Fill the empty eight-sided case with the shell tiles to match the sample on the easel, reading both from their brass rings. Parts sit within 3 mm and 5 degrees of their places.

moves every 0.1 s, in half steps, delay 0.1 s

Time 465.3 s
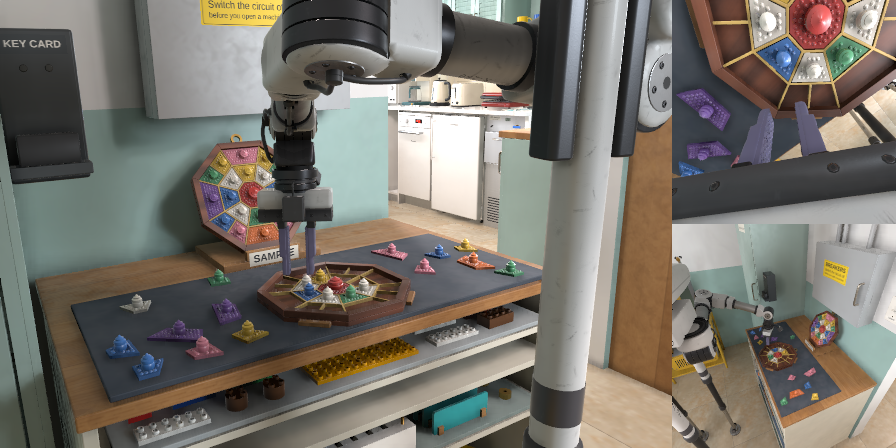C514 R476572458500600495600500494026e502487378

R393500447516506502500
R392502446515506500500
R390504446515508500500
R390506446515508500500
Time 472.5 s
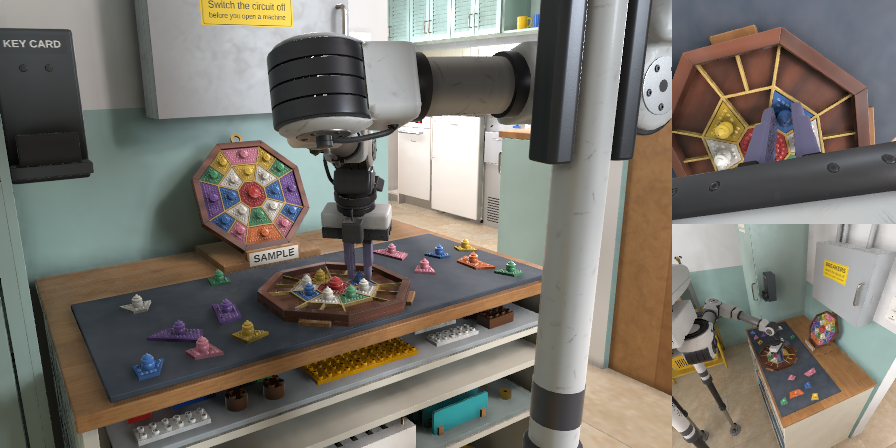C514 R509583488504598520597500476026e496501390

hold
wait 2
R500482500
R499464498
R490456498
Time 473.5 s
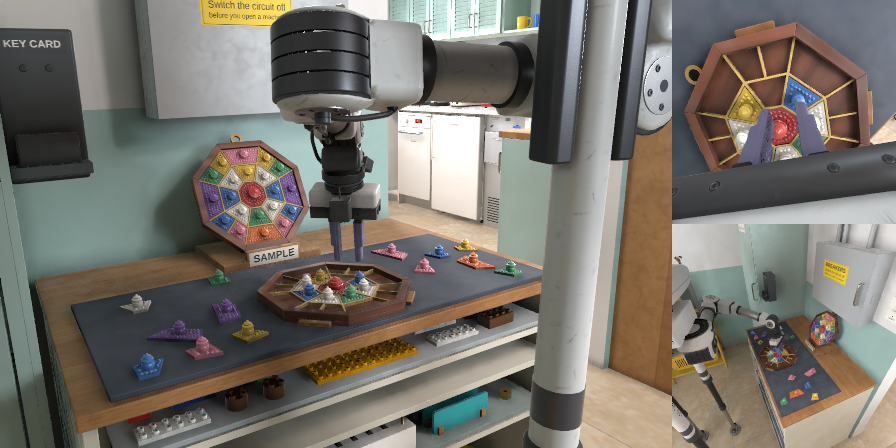C514 R497573485503599515597500476026e496494388

R377488475484500503500
R367490472484500503500
R367494472483500506500
R367496472483500506500
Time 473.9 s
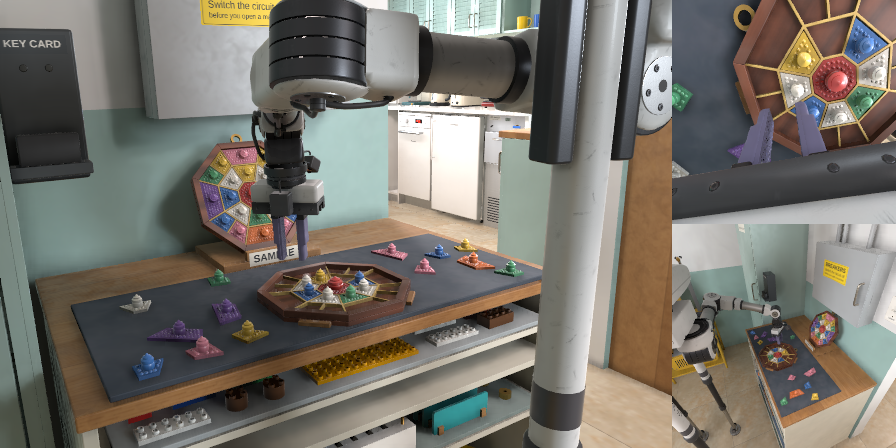C514 R470572480501600503597500476026e495492392

R368498474483498506500
R365502473483498506500
R365506473483500506500
R365508473483500506500
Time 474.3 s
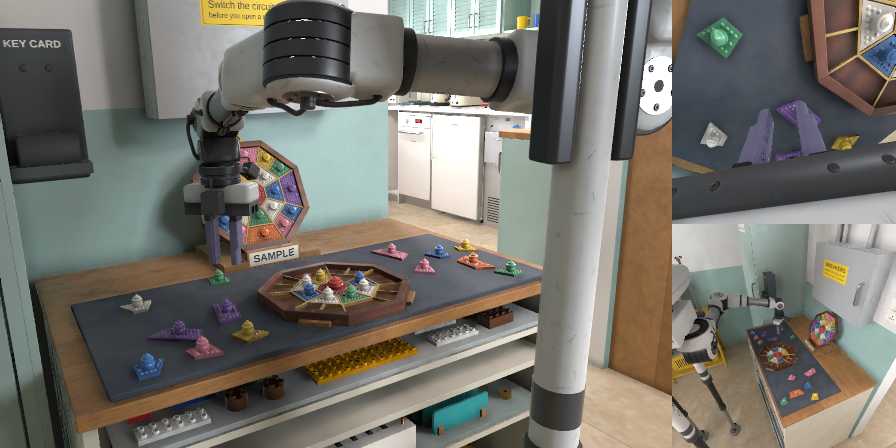C514 R443572474499600491597499477026e492493404

R369512473483500506500
R382512477485500507500
R401512481487500506500
R432510487491500504500
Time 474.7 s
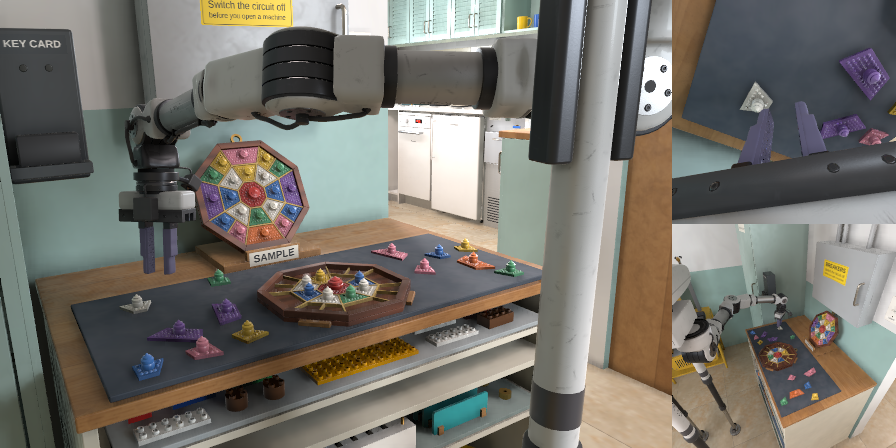C514 R421574470497598481597499477026e491499421

R462510493494500505500
R483518497
R496526500499500503500
R500522500
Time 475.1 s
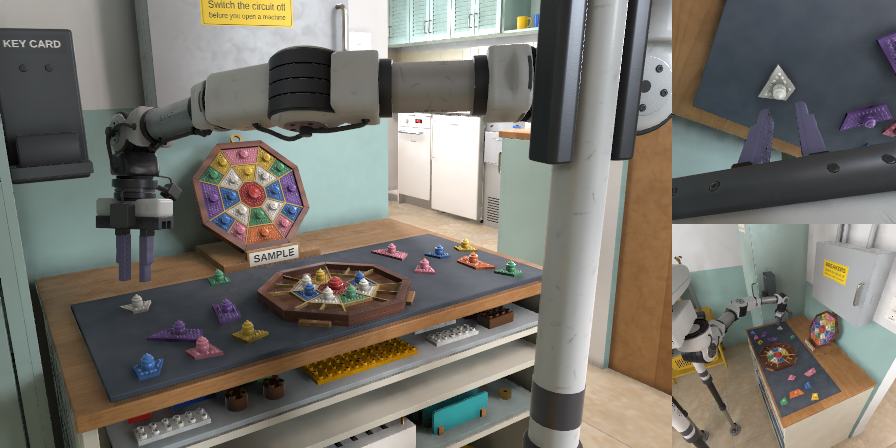C514 R418578469495598480597500477026e491502427

hold
hold
hold
R496514500
R493530499500502500500
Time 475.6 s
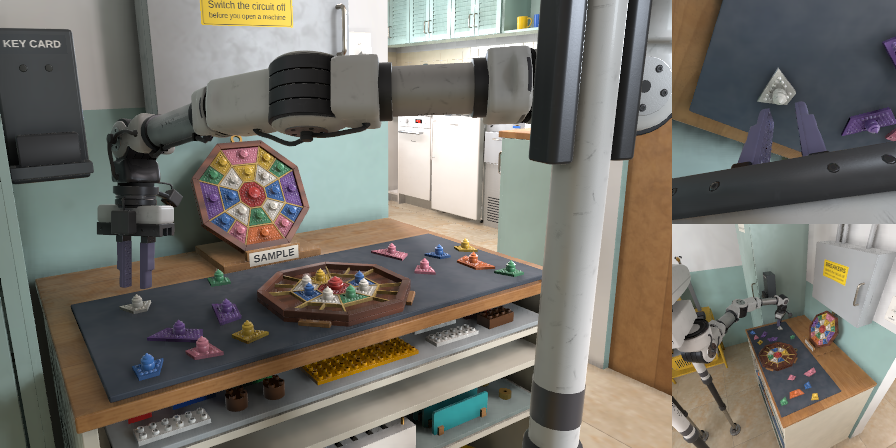C514 R417579469495598480597501477026e491503427

R496536500
R498530501
R500518500
hold
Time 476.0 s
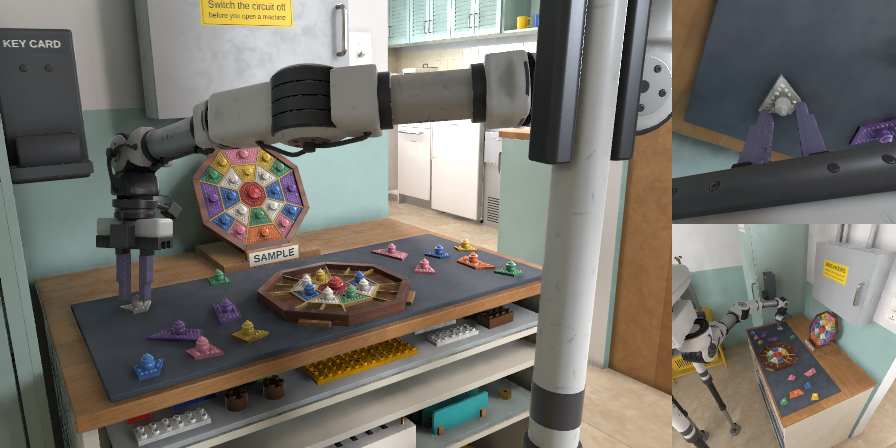C514 R417585469495598479597500476026e491507429

hold
R500500500500500500475
hold
hold
hold
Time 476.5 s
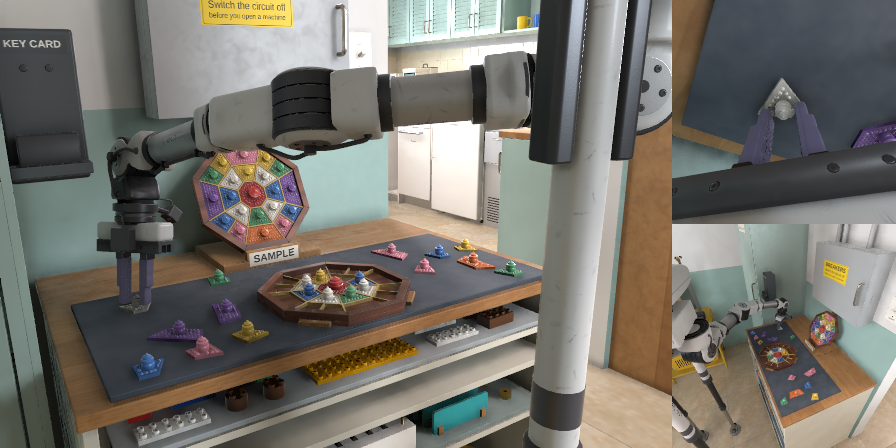C514 R417585469495598480597500476016e491507429

hold
hold
R500482500
R502464499
R507452501500502500500
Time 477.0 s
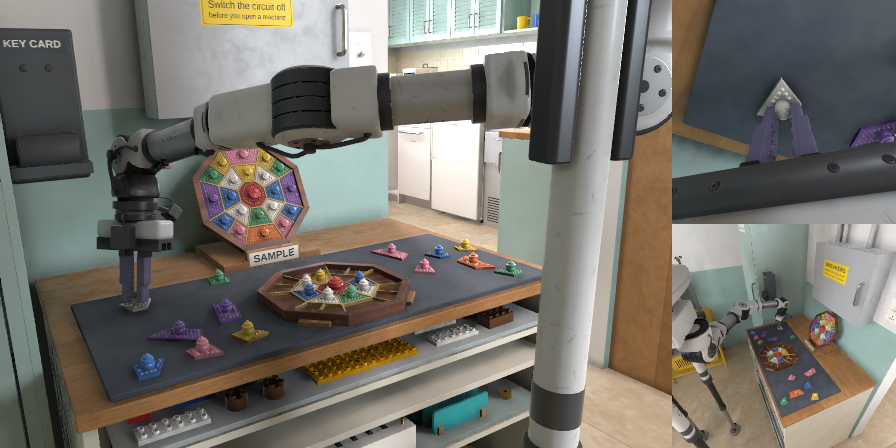C514 R417581469494598480597501476016e491505428

R520454504499506498500
R545456513499512498500
R573460520500518500500
R597470526500526500500
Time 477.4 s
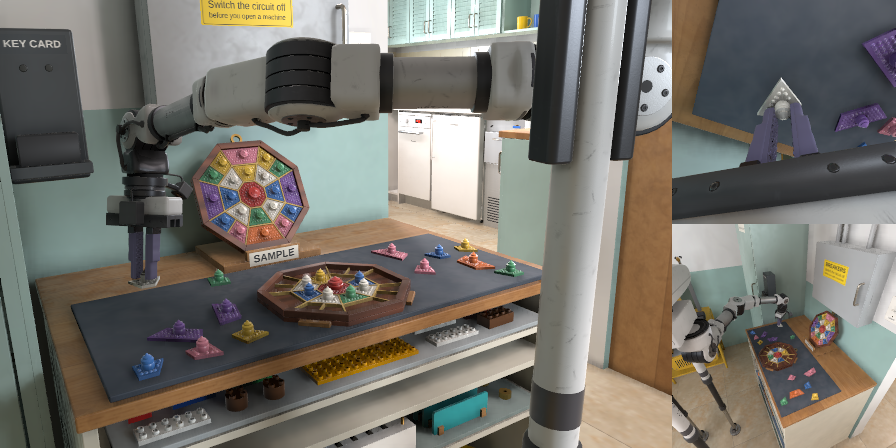C514 R425573471493598480595500469016e491496419

R612482530499530498500
R622492533499532498500
R623494534499534498500
R623496534499534498500e506480473
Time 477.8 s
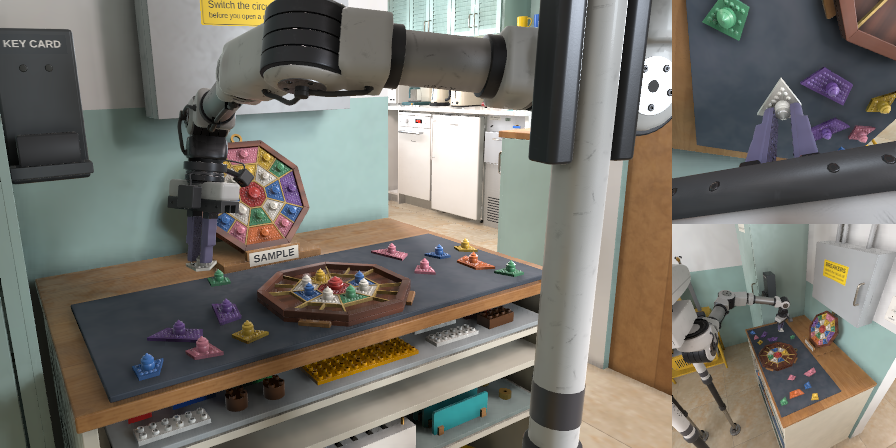C514 R452570478488598482584501446016e492488409

R623500534499534498500
R623504534501534497500
R623508534501534497500
R622508533500532500500
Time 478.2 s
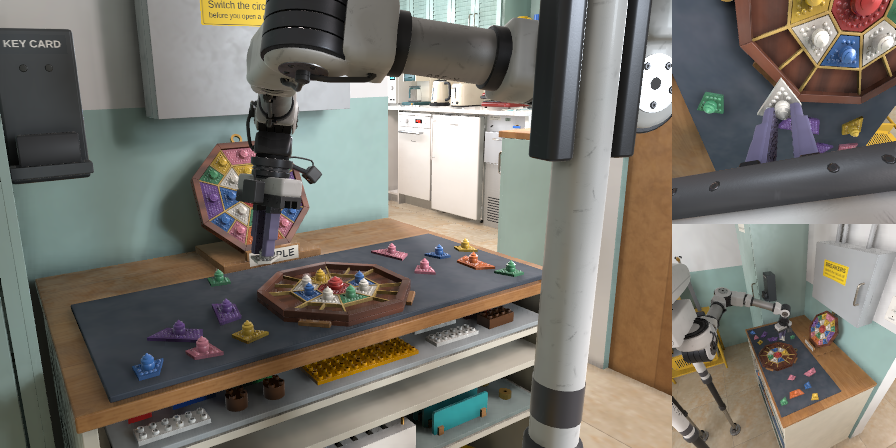C514 R477571485484598486569500427016e493485407

R620510533500532500500
R608512530499528498500
R588512524499524498500
R560518517499516498500
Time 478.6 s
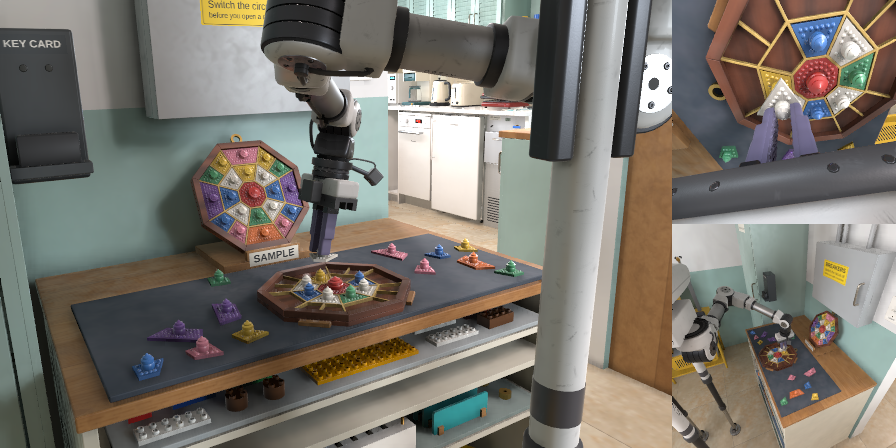C514 R496573490482598488555500417016e493484413

R533524509500510500500
R515530504
R504530500
R500520500
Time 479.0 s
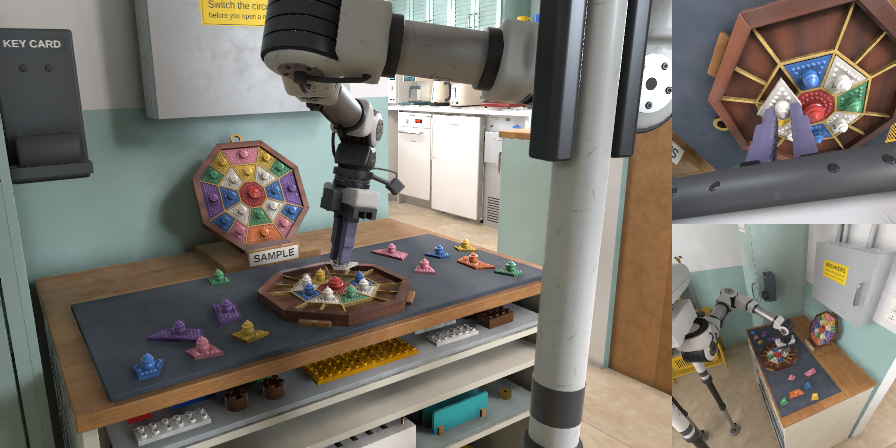C514 R500579491482598489551500414016e492487416

hold
hold
hold
R498506501
R498514501e497516499
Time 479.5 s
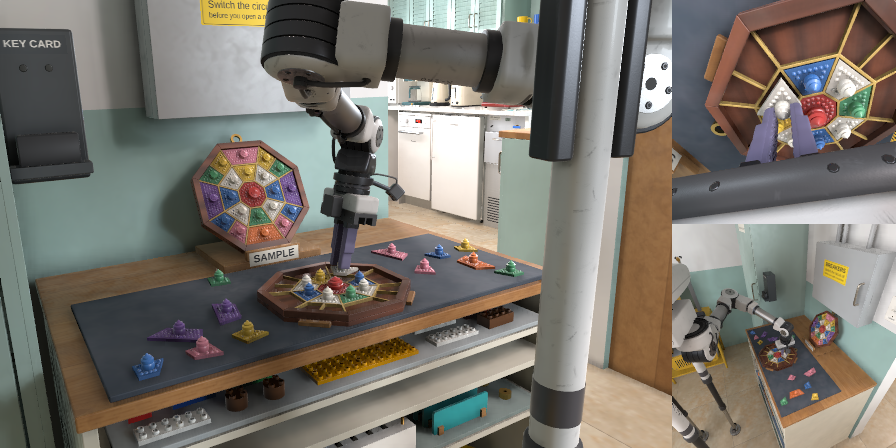C514 R500580491482598489551500414016e492488416

R498518501
R500518500
hold
hold
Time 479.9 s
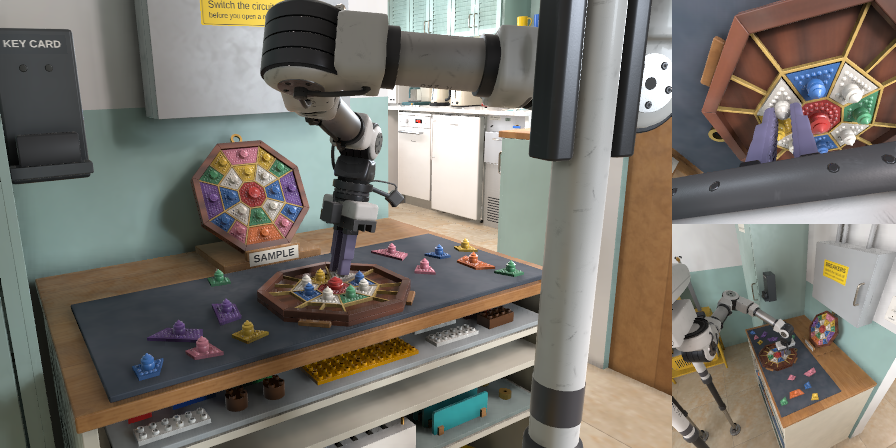C514 R500583492482598489551500414016e491491416

hold
R500502500
R500504500500500500510
hold
hold
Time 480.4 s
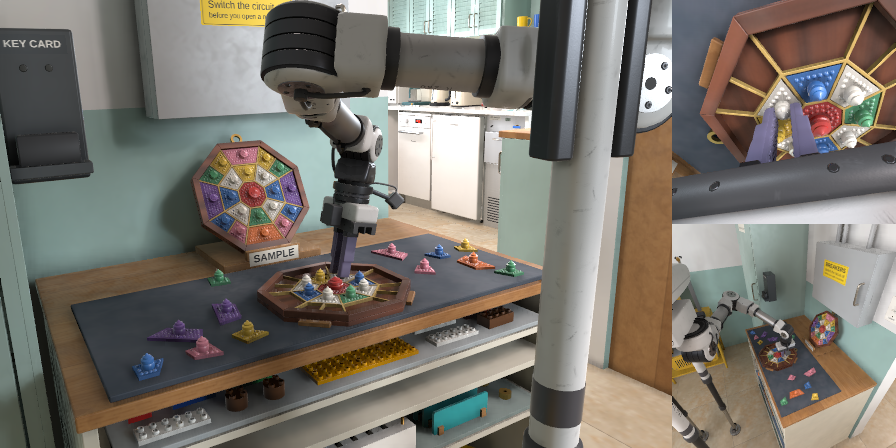C514 R500583492482598489551500414016e491491417

hold
hold
hold
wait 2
R500482500
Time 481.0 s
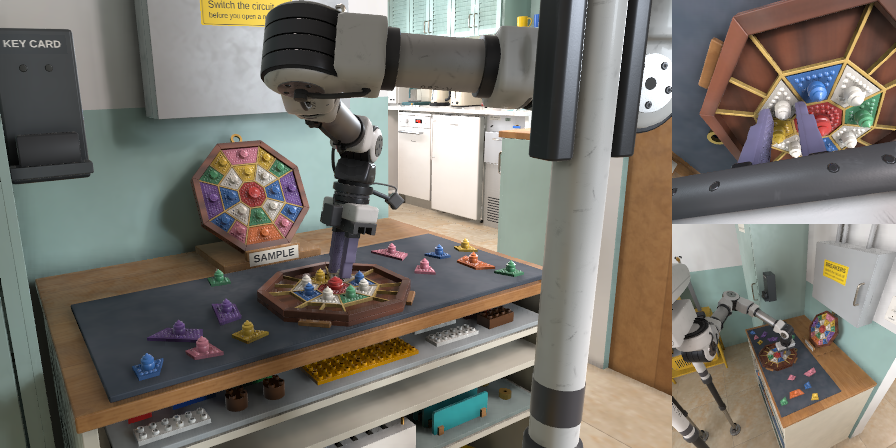C514 R500583492482598489551500414026e491491417

R500464500
R504456505502498499500
R509460516502494499500
R520472535503488497500
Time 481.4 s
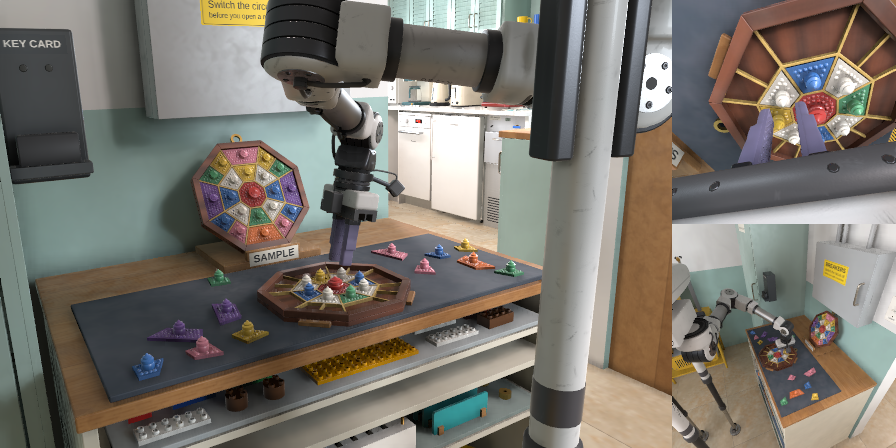C514 R501576493482598490553501415026e492487416

R534482555504484494500
R548490573505478491500
R554492585507472490500
R556496591508470490500
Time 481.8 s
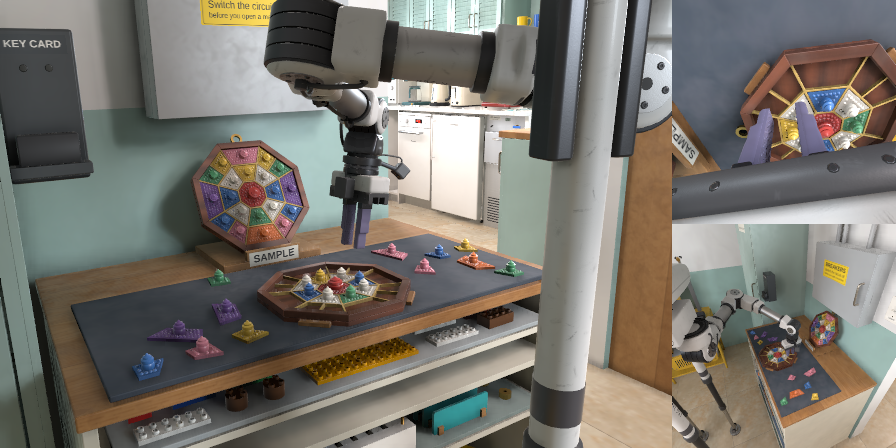C514 R511573509490599491567500426026e492489428

R557498593509470491500
R559504592509470491500
R558506590510470493500
R551508580510474493500
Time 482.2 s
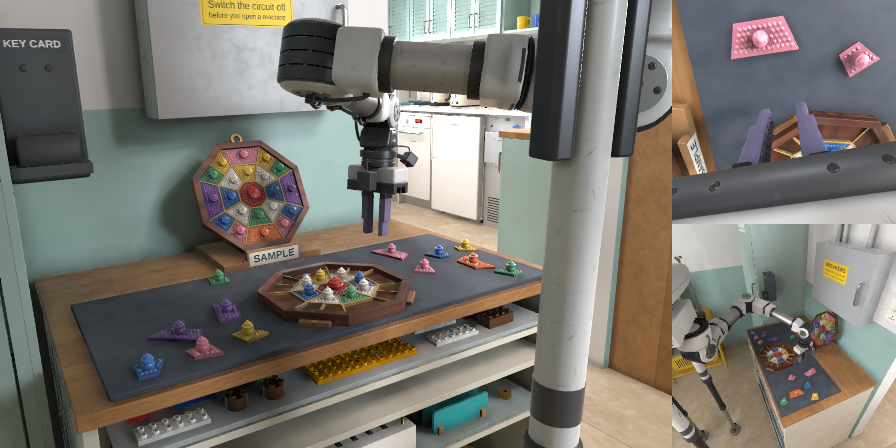C514 R521573525496600495580500440026e495493444

R541508567508478494500
R527510545507486497500
R516512526504492498500
R505520511
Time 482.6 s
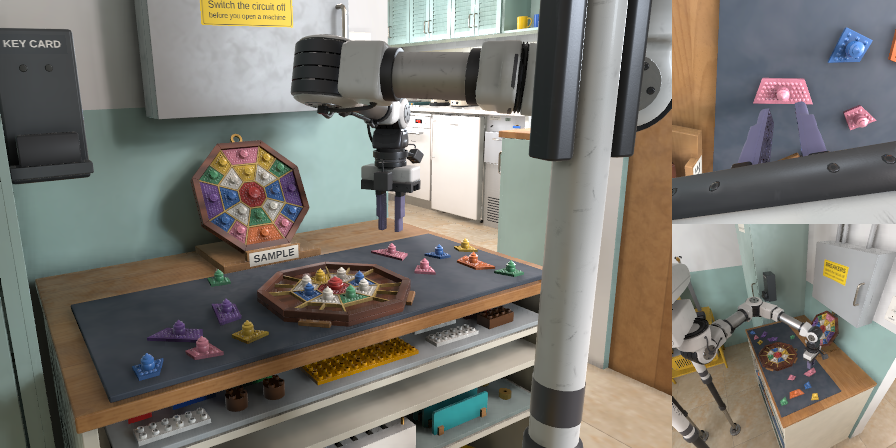C514 R528576535499600499586500450026e497497453

R502526504
R500520500
hold
hold
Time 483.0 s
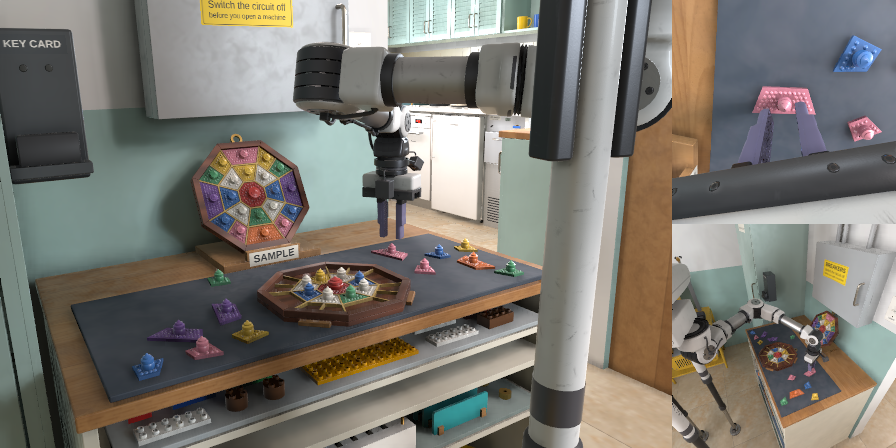C514 R528579536499600499586500449026e498499453

hold
R499514498502500499500
R500530496
R501536497e498524501
R500530500
